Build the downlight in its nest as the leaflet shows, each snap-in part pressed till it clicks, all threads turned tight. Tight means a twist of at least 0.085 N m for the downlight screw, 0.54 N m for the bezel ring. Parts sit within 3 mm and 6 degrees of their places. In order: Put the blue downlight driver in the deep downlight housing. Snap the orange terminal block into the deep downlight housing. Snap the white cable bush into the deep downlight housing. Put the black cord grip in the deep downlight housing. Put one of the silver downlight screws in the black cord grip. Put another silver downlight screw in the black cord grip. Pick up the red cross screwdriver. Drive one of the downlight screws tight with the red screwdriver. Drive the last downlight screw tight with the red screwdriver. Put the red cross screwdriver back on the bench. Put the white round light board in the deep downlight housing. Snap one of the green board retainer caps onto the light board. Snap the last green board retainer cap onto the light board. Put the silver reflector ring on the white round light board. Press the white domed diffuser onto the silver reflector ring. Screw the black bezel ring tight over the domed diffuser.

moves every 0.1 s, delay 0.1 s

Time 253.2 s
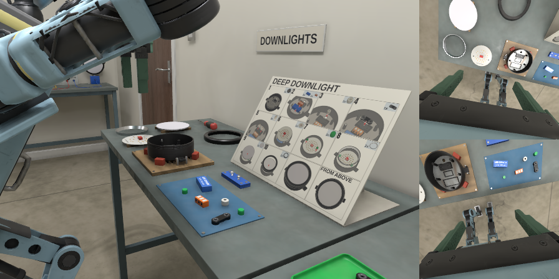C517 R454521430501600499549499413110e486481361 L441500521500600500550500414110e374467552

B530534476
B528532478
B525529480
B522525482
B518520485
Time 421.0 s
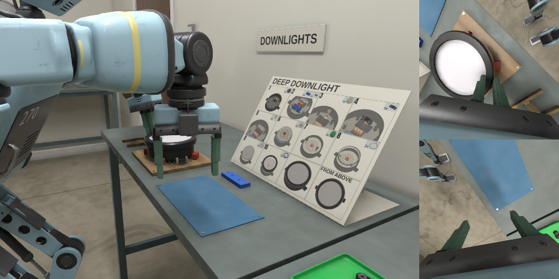C517 R487554382501600500599499515090e432501327 L451565492521597484421526556016e420485568

L518500515501535499500
L519500513500535499500
L521500510500536499500
L524500507500537499500
L525500504500538498500
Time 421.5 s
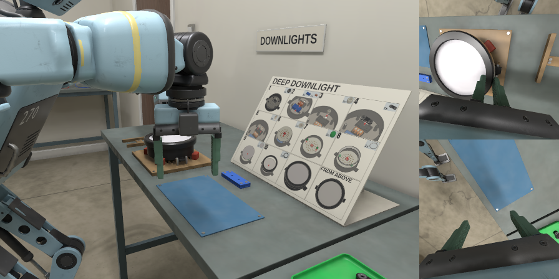C517 R487554382501600500599499515090e432501327 L461565499506597475473526593016e416491575

L526500501500539498500
L528501496500542499500
L529501492500546499500
L528501485500549499500
L527501480500551499500
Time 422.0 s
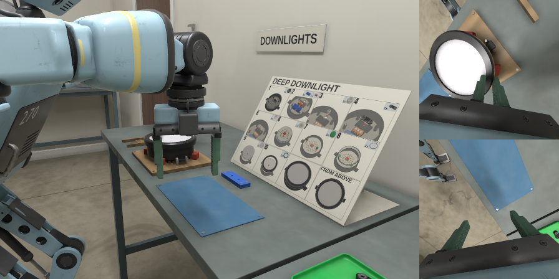C517 R487554382501600500599499515090e432501327 L476565498486597478549526583016e427499564

L523501473500553499500
L518501468500556499500e523505442
L510500464499557499500e518503443
L503500463499557499500e513502447
L494501463500558500500e507501455
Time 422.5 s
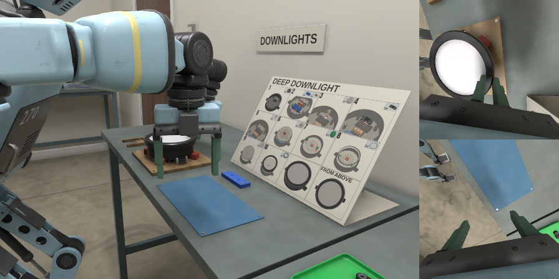C517 R487554382501600500599499515090e432501327 L485565482474597500597526501016e441503535

L487501465500558500500e503497465
L479501469500558500500
L473501474500557501500
L468501481500557501500
L465500488500557501500
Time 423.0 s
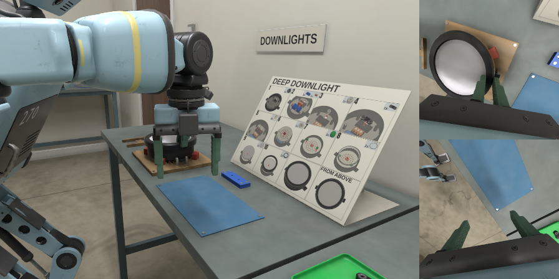C517 R487554382501600500599499515090e432501327 L475565465489597523545526414016e443501518

L463501497500557501500
L464501505501557502500e498490521
L470500509501548502500e496490522
L478500510501535501500
L487500507502521501500
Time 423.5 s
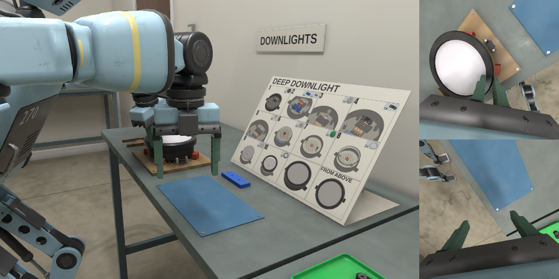C517 R487554382501600500599499515090e432501327 L458566465514597521453525415016e442496527

L494500503502509501500
hold
hold
L497500501501502501512
hold
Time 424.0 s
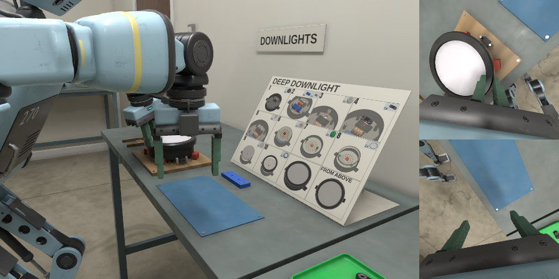C517 R487554382501600500599499515090e432501327 L456566466516597520444526421017e441496530

L499500500
hold
L501498499
L499490498
L497480496
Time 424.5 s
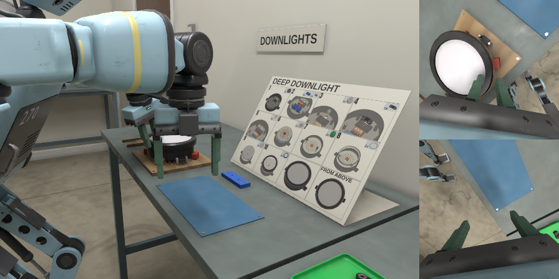C517 R487554382501600500599499515090e432501327 L455565466516597521442526423028e441495530

L495469493
L494462492
L493460491
L494463492
L495470494e495483495
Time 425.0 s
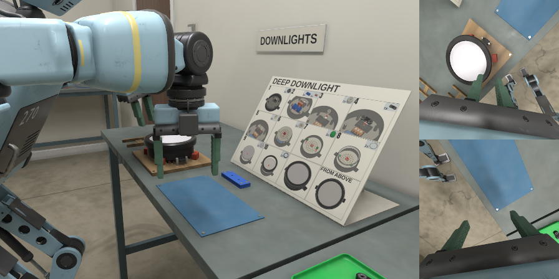C517 R487554382501600500599499515090e432501327 L452546462516597521442526423028e439487528

L497479496e496487495
L498490498e498494498
L500498499e499497499
hold
hold
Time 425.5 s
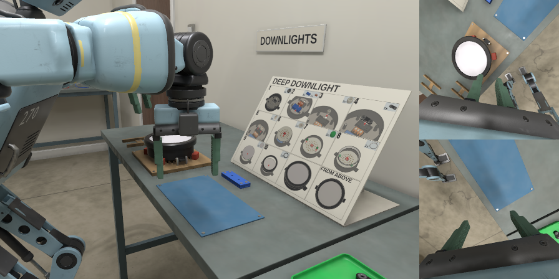C517 R487554382501600500599499515090e432501327 L451539461516597521442526423028e438481526

hold
hold
hold
hold
hold
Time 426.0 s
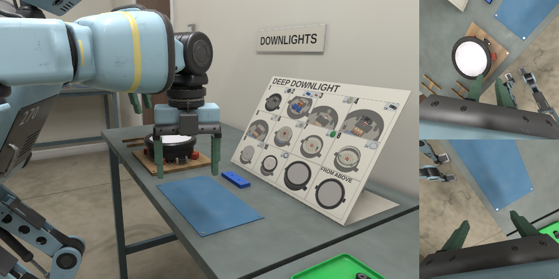C517 R487554382501600500599499515090e432501327 L451539461516597521442526423028e438481526

hold
hold
hold
hold
hold
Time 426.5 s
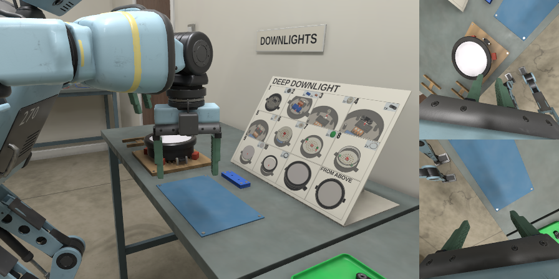C517 R487554382501600500599499515090e432501327 L451539461516597521442526423028e438481526

done
